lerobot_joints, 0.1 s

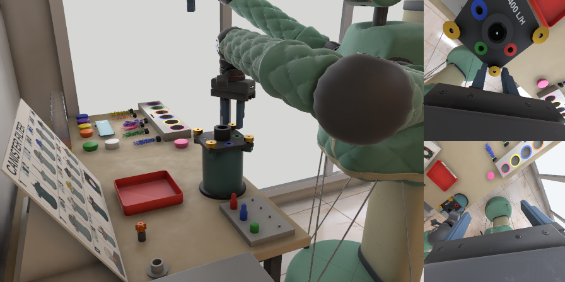R joints 127 41 -88 107 -55 105 -104, 609 -123 458, 0 0 -100, -9 -100 0, 110. L joints 107 50 -91 135 106 -91 134, 520 142 166, 0 0 -100, 76 -65 0, 32. Torso joints 465. Base. Camera 674 1056 481, -10 -92 -37, -99 11 -1
{"right_j1.pos": 127.2, "right_j2.pos": 40.5, "right_j3.pos": -88.5, "right_j4.pos": 106.6, "right_j5.pos": -55.1, "right_j6.pos": 105.0, "right_j7.pos": -103.8, "right_grip.pos": 100, "left_j1.pos": 107.1, "left_j2.pos": 50.3, "left_j3.pos": -91.5, "left_j4.pos": 134.9, "left_j5.pos": 105.6, "left_j6.pos": -90.6, "left_j7.pos": 133.7, "left_grip.pos": 29, "t1.pos": 464.8, "forward.pos": 0.0, "left.pos": 0.0, "turn_left.pos": 0.0}

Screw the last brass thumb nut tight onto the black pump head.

{"right_j1.pos": 127.2, "right_j2.pos": 40.5, "right_j3.pos": -88.5, "right_j4.pos": 106.6, "right_j5.pos": -55.1, "right_j6.pos": 105.0, "right_j7.pos": -103.8, "right_grip.pos": 100, "left_j1.pos": 107.1, "left_j2.pos": 50.3, "left_j3.pos": -91.4, "left_j4.pos": 134.9, "left_j5.pos": 105.6, "left_j6.pos": -90.7, "left_j7.pos": 133.6, "left_grip.pos": 14, "t1.pos": 464.8, "forward.pos": 0.0, "left.pos": 0.0, "turn_left.pos": 0.0}
